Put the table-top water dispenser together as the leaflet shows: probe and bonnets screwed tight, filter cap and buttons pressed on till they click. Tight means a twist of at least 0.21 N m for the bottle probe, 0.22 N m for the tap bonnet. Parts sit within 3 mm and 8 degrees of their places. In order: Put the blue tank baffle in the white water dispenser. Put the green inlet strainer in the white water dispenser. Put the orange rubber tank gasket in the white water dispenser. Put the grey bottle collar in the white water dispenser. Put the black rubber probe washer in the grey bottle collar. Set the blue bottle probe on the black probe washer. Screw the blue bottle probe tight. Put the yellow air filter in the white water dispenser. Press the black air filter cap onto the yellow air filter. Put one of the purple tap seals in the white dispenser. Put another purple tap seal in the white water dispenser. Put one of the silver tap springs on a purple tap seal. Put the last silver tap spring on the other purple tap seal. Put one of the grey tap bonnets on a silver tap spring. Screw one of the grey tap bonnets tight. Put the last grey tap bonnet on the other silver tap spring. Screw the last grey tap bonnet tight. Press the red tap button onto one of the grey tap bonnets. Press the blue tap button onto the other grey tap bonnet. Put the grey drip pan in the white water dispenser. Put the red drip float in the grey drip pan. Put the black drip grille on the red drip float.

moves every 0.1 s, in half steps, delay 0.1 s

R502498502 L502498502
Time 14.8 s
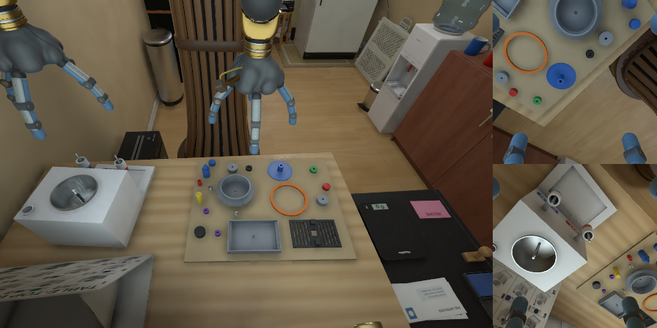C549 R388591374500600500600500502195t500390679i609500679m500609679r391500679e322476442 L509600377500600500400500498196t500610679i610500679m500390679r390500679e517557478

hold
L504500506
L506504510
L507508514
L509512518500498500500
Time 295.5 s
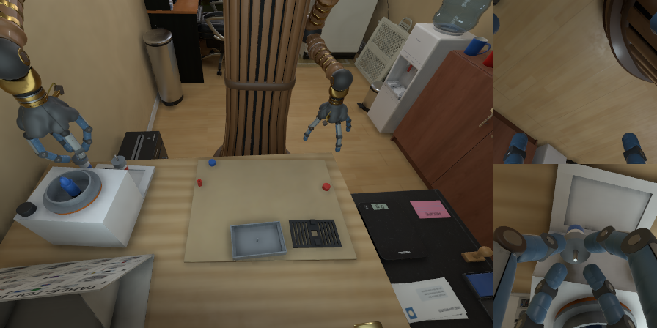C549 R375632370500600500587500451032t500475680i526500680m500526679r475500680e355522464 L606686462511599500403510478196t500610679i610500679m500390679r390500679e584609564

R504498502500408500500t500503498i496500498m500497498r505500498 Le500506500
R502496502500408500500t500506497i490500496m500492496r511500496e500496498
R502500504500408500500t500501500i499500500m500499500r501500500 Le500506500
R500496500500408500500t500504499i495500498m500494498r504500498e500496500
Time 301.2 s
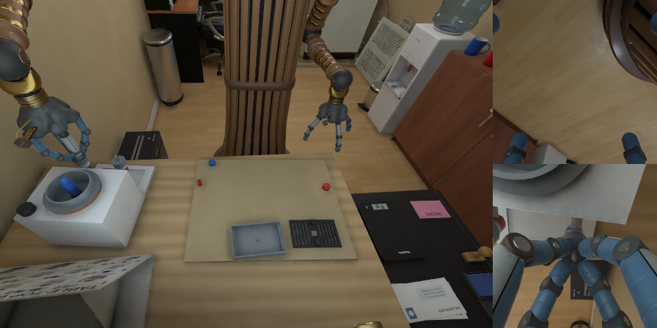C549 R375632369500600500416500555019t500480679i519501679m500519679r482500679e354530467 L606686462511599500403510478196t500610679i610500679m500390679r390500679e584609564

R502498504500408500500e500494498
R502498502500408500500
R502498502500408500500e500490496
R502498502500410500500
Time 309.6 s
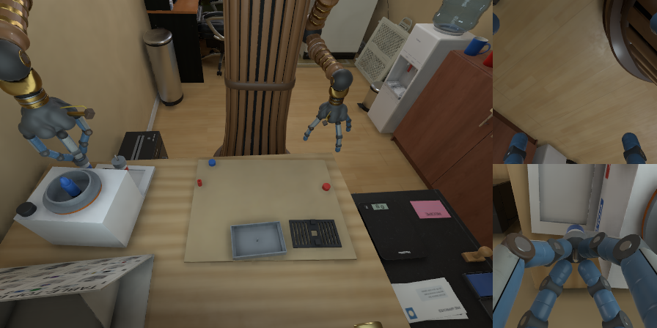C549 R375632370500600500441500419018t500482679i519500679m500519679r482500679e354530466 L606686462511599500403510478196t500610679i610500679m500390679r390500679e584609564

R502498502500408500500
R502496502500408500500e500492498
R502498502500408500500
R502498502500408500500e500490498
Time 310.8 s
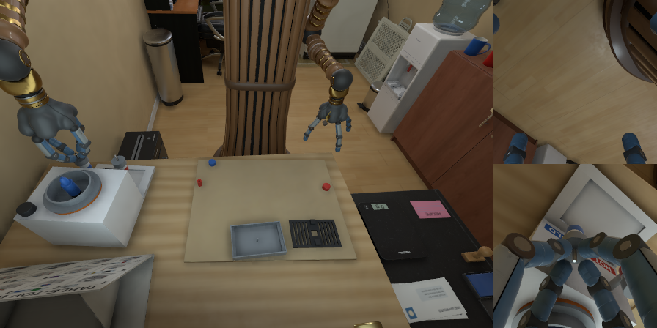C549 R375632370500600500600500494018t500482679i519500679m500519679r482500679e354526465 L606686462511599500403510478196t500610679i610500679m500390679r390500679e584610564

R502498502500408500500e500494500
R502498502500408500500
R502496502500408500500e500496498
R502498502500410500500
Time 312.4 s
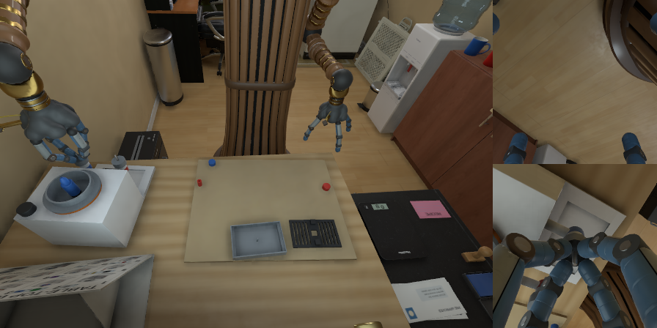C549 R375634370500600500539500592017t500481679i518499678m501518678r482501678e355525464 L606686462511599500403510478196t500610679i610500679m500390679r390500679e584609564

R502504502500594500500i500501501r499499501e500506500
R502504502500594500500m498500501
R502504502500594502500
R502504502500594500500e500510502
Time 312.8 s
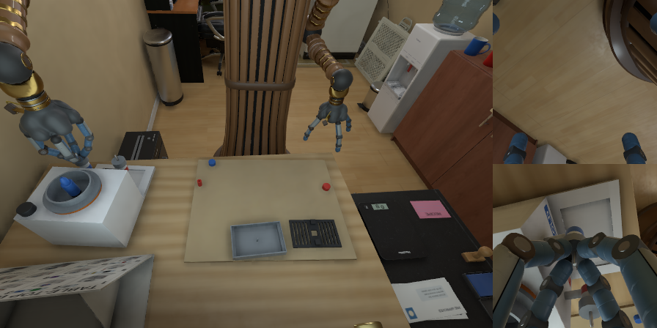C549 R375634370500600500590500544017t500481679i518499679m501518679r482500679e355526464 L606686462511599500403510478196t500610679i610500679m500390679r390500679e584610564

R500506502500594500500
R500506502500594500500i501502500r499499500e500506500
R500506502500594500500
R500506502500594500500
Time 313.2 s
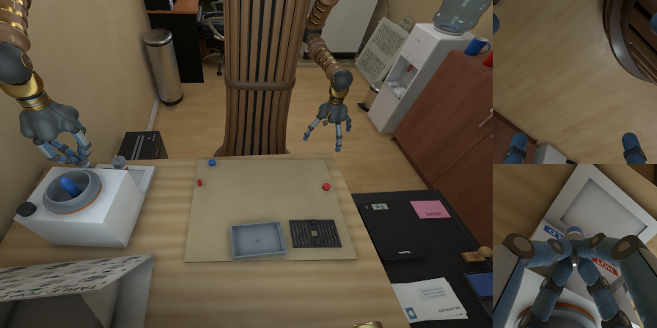C549 R375634370500600500597500474017t500481679i518500679m500518679r482500679e355527465 L606686462511599500403510478196t500610679i610500679m500390679r390500679e584609564

R500504502500596502500e500510502
R500504502500596502500i501501501r499499501
R500504502500594500500e500510502
R500504504500594500500t500501500i501500501r500501500
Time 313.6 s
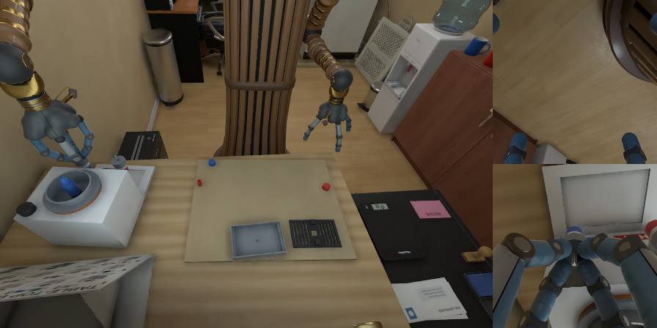C549 R375634369500600500555500417017t500481679i518501679m501518679r482499679e355530465 L606686462511599500403510478196t500610679i610500679m500390679r390500679e584609564

R500504504500594500500m498502500e500512504
R502504502500594500500
R502504502500594500500e500510502
R502504502500594500500i502501501m499501501
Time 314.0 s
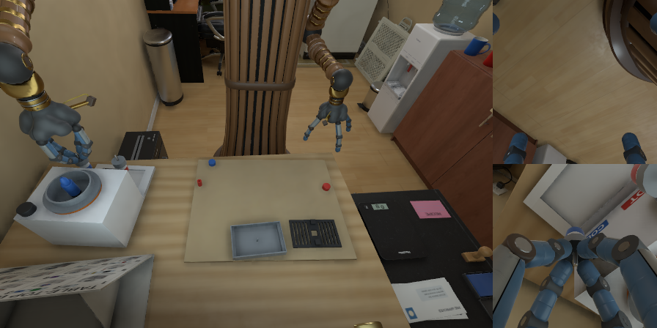C549 R375634370500600500487500401017t500482679i517499679m499518678r482501679e354532466 L606686462511599500403510478196t500610679i610500679m500390679r390500679e584610564

R502504502500594500500r499499501
R500504502500594500500e502516500
R500504502500594500500m500501501
R502504502500594500500i503502501e502514500
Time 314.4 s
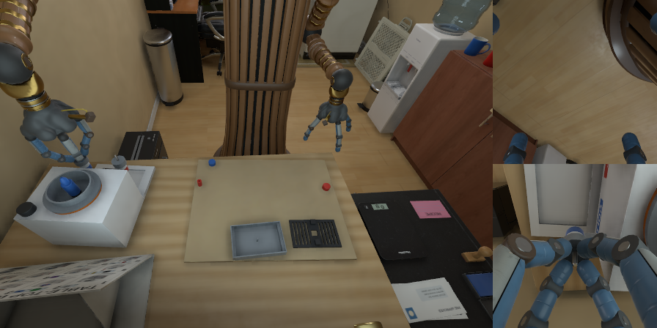C549 R375634370500600500425500434017t500481679i518499679m499518679r482500679e354534467 L606686462511599500403510478196t500610679i610500679m500390679r390500679e584610564

R502504502500594500500r499499501
R502504502500594500500e500512504
R502504502500594500500m500502501
R502504502500594500500
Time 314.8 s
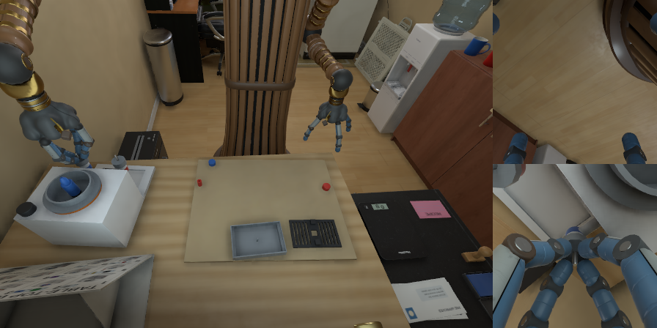C549 R375634370500600500400500499017t500481679i518500679m500518679r482501679e355537468 L606686462511599500403510478196t500610679i610500679m500390679r390500679e584609564

R502504502500594500500m500502501r498498501e502518506
R502504502500594500500
R500504502500594500500t500502499e502520506
R500504502500582500500i502500501
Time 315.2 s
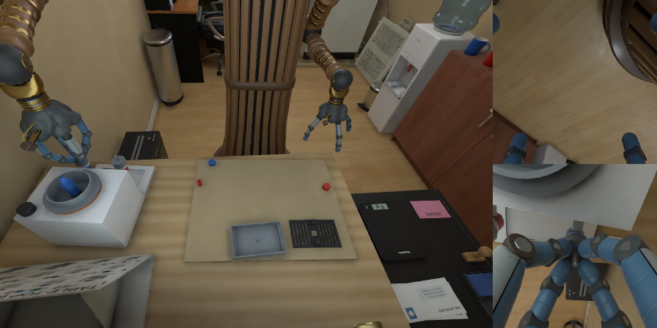C549 R375634369500600500424500565017t500481679i519501679m500518679r482501679e355540468 L606686462511599500403510478196t500610679i610500679m500390679r390500679e584609564

R502504504500546500500t500501499r498498501
R502504504500516502500m500502501
Rr498498501
R500504502500500500500
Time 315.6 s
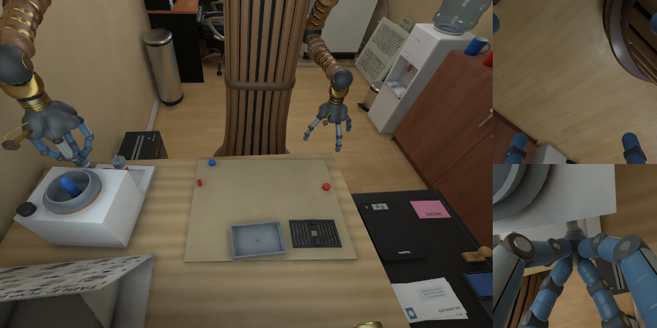C549 R375634369500600500446500584017t500481679i519500679m500518679r482500679e355543469 L606686462511599500403510478196t500610679i610500679m500390679r390500679e584610564

Ri501500501
Rr497498501
R502502502
R502494504
R502488504500490500500t500496500i506500501m501507501r493498501
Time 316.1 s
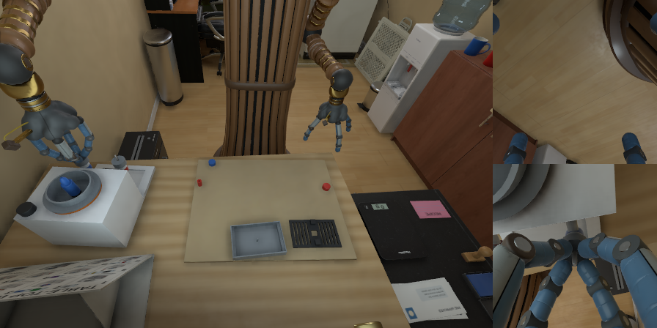C549 R375634370500600500446500584017t500482678i518500679m500518679r481499679e355543469 L606686462511599500403510478196t500610679i610500679m500390679r390500679e584610564

R502488502500454500500t500491500i509500500m500509500r491500500e498482496
R502492502500420500500i507500499m500507499r494501499e498478494
R502496502500408500500r497502499e498482496
R502498502500408500500m500501500
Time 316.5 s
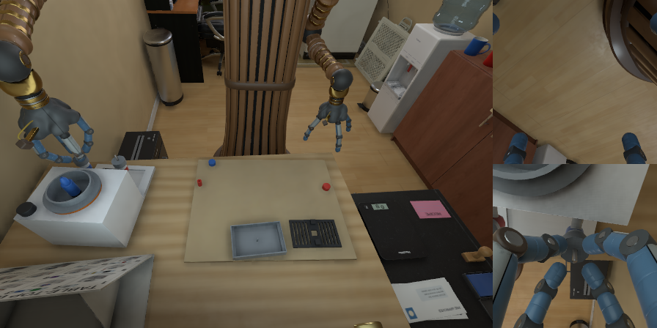C549 R375633370500600500416500554033t500474678i526500679m500526679r474499679e355540469 L606686462511599500403510478196t500610679i610500679m500390679r390500679e584609564

R502498502500408500500e498484500
R502498502500408500500
R502498502500408500500e500488494
R502498502500408500500
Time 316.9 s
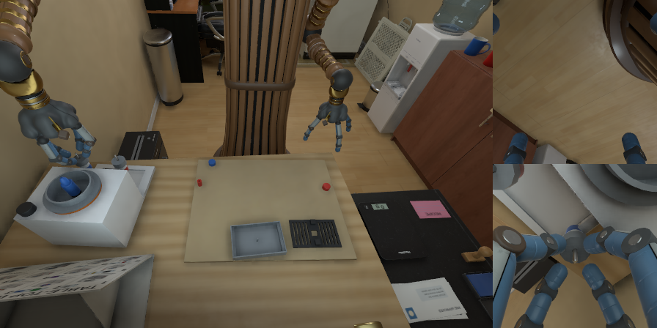C549 R375633370500600500401500485034t500473678i527500679m500527679r474500678e355536468 L606686462511599500403510478196t500610679i610500679m500390679r390500679e584609564

R500496502500408500500e500488494
R502496502500408500500
R502496502500408500500e500488494
R502500502500408500500
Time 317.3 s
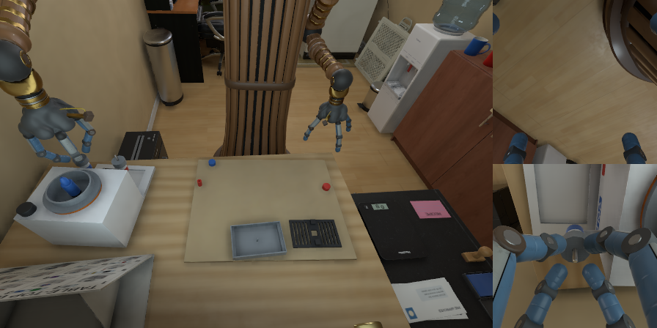C549 R375633370500600500435500424034t500473678i527500679m500527679r474500678e354534468 L606686462511599500403510478196t500610679i610500679m500390679r390500679e584609564

R502498502500408500500e500490492
R502498502500410500500
R502496502500408500500e500488494
R502496502500408500500
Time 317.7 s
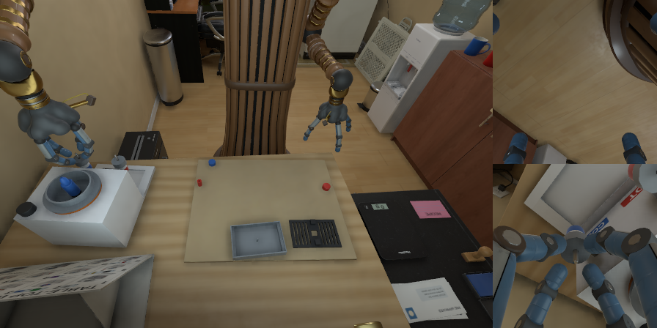C549 R375633370500600500501500400034t500473678i527500679m500527679r474500678e354531467 L606686462511599500403510478196t500610679i610500679m500390679r390500679e584610564

R502498502500408500500e500490496
R502498502500408500500
R502496502500408500500
R502498502500408500500e500492496
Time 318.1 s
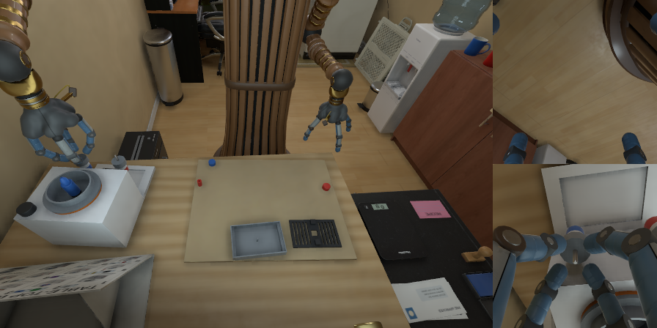C549 R375633370500600500567500425034t500473678i527500679m500527679r474500678e354529466 L606686462511599500403510478196t500610679i610500679m500390679r390500679e584610564

R502498502500408502500 Le500498500
R502496502500408502500
R502496502500408500500
R502500502500408500500e500500500
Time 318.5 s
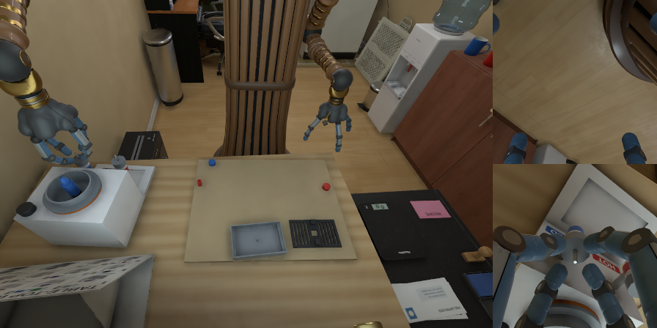C549 R375633370500600500599500488034t500473678i527500679m500527679r474500678e354527465 L606686462511599500403510478196t500610679i610500679m500390679r390500679e584609564

R502498502500408500500
R502498502500412500500e500490498
R502502502500442500500
R502504502500478500500
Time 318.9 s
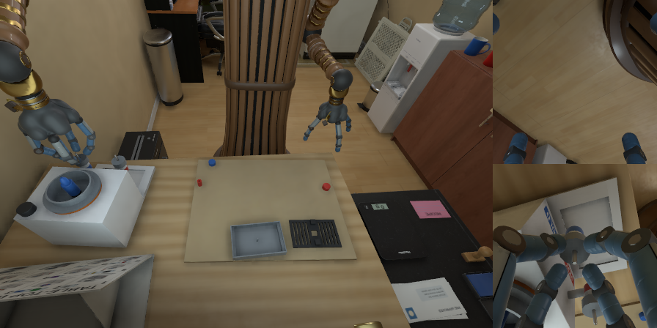C549 R375633370500600500585500552034t500473678i527500679m500527679r474500678e355526465 L606686462511599500403510478196t500610679i610500679m500390679r390500679e584610564

R502506502
R502508502
hold
hold
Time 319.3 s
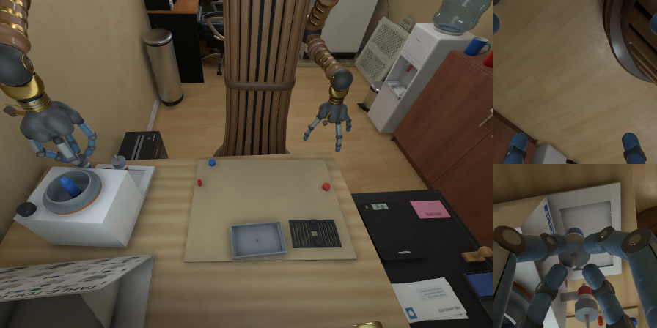C549 R375635370500600500583500556034t500473678i527500679m500527679r474500678e355527464 L606686462511599500403510478196t500610679i610500679m500390679r390500679e584610564

Rt500501500i499500500m500498499r501500500
R502498502t500504500i496500500m500495499r504500500
Rm500495500
Rt500504500i495500500m500496500r504500500
Rt500504500i499500500m500501500r499500500
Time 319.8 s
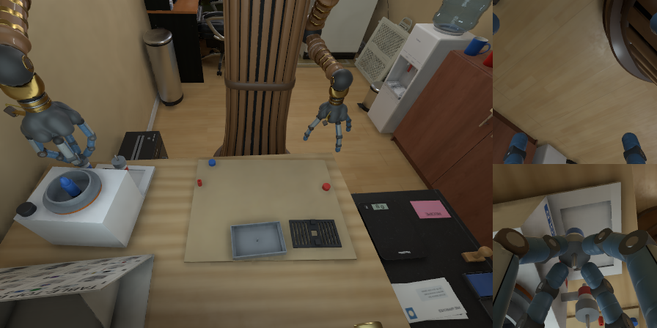C549 R375635370500600500583500556028t500476678i524500679m500524679r475500679e355527464 L606686462511599500403510478196t500610679i610500679m500390679r390500679e584610564

Rt500504501
Rt500504501i501500500
Rt500505500
Rt500506499
R504504504t500507499
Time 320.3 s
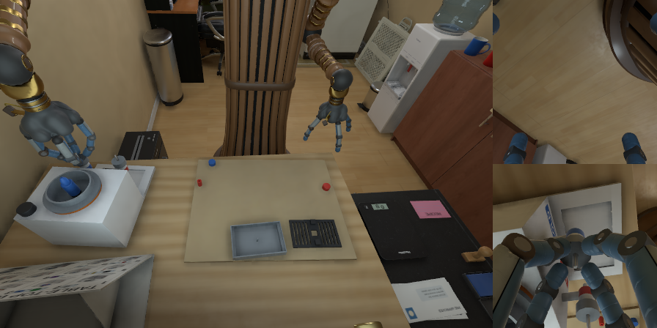C549 R375635369500600500583500556025t500481680i524500679m500525679r474500679e355527464 L606686462511599500403510478196t500610679i610500679m500390679r390500679e584610564

R504508504500502500500t500506499
R506508504500532500500t500506497i491500496m500492496r509500496
R506508506502570498500t500512492i480500490m500481490r519500490e500510502
R506508506502588498500t500519487i472500483m500471483r528500484e500512502
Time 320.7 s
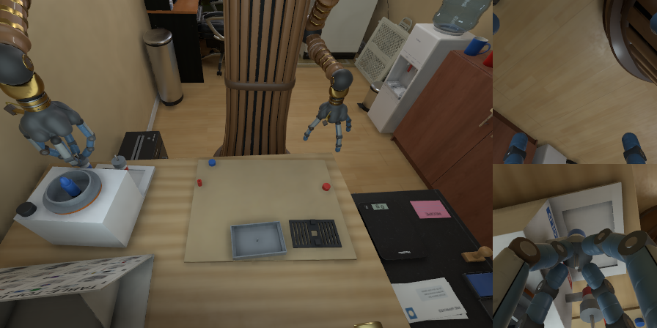C549 R375635369499600499588501547021t500485680i523500679m500525679r476500678e355527465 L606686462511599500403510478196t500610679i610500679m500390679r390500679e584610564

R506508504500592498500i472500483r526500484e500516504
R506508504500594498500e500514504
R506508502500594498500r518500489e500514502
R506508502500594498500r512500492e500516504
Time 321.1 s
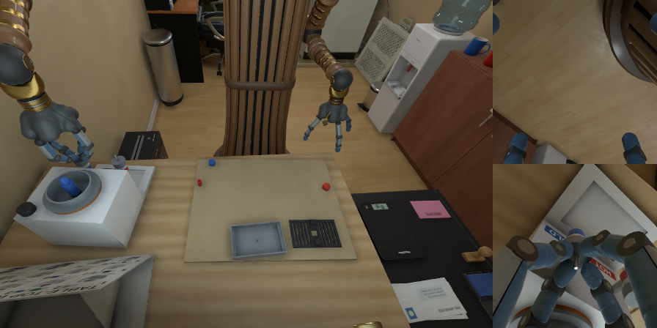C549 R375635370499600500598500479021t500484679i522500678m500525679r490500671e355529465 L606686462511599500403510478196t500610679i610500679m500390679r390500679e584609564

R504508500500594500500e500516506
R504508500500594500500e500516506
R504508500498594500500e500520508
R502508500498594500500e500518508
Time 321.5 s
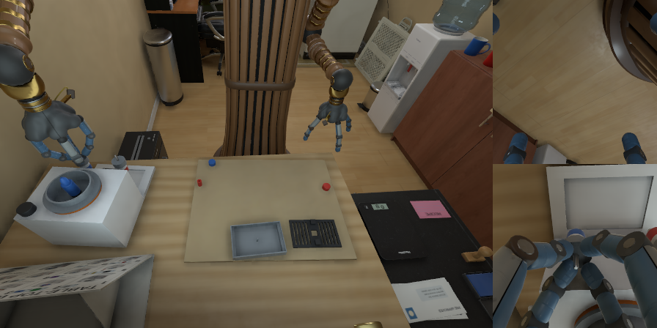C549 R375635370499600501560501420021t500484679i522500678m500524678r490502671e355531465 L606686462511599500403510478196t500610679i610500679m500390679r390500679e584610564

R502508500498594500500e500516508
R502508500498594500500e500518508
R502508500498594500500e500518508
R500508500498594502500e502522504
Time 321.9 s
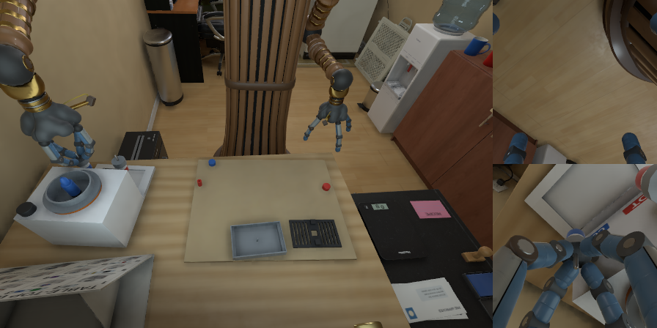C549 R375635370500600501492501400021t500484679i522500678m500524678r490503671e355533466 L606686462511599500403510478196t500610679i610500679m500390679r390500679e584610564

R500508500498594502500e502522504
R500508500498594502500e502520504
R500508500498594502500e502522504
R500508500498596502500e502522504
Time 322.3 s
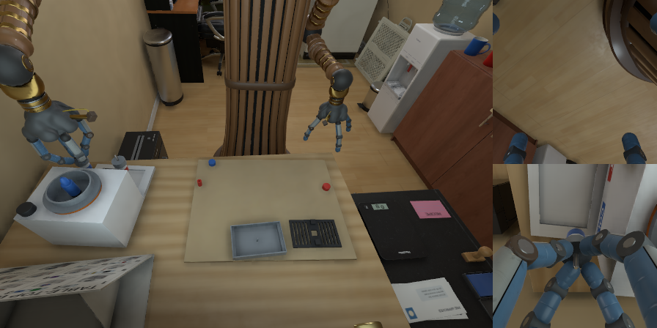C549 R376635370501600501429501430021t500483679i522499678m501524678r490505671e355537467 L606686462511599500403510478196t500610679i610500679m500390679r390500679e584609564

R500508502500596502500e502520504
R498508502500594502500e502518504
R498508502500592504500e502520504
R498508502500566504500e502516502
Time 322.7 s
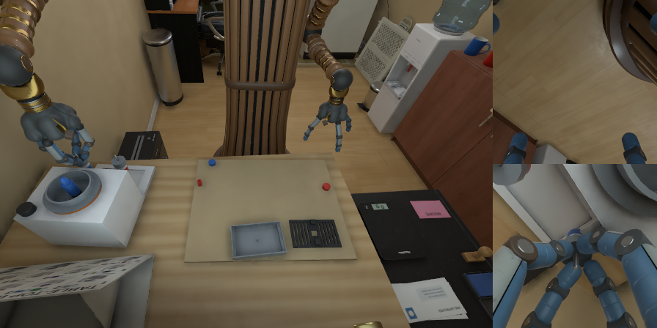C549 R376635370501600500400501493020t500484679i521494678m506523678r491506670e355540468 L606686462511599500403510478196t500610679i610500679m500390679r390500679e584609564

hold
hold
hold
R496506504502532502500
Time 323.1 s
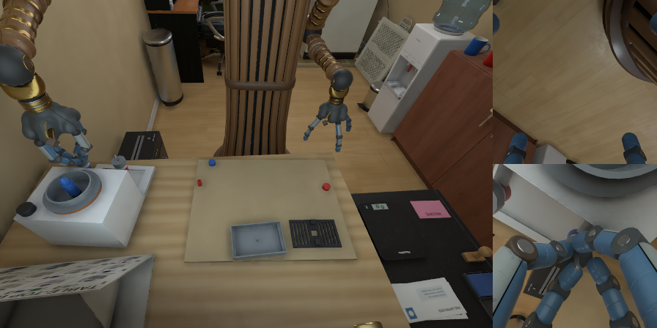C549 R376635369501600499402501521019t500484678i520490677m511523678r491507670e355542469 L606686462511599500403510478196t500610679i610500679m500390679r390500679e584609564

R496506504502562502500
R498506504502572502500e502514502
R496506506500568502500
R496504506502542504500
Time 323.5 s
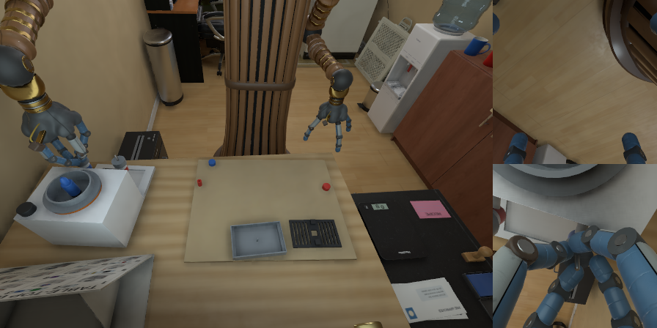C549 R376636369501600499415501553017t500485678i517487676m516522677r492510670e356545469 L606686462511599500403510478196t500610679i610500679m500390679r390500679e584610564

R496504508502516504500
hold
R494504508
R502498502500500500500
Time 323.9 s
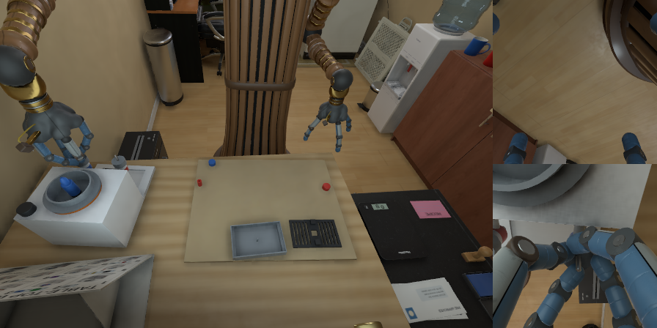C549 R376636369501600498426502567014t500487677i515486675m519521676r492510669e356546470 L606686462511599500403510478196t500610679i610500679m500390679r390500679e584610564

hold
Ri482509488m481476486r509490495
Ri487502491
R504496502500500500500
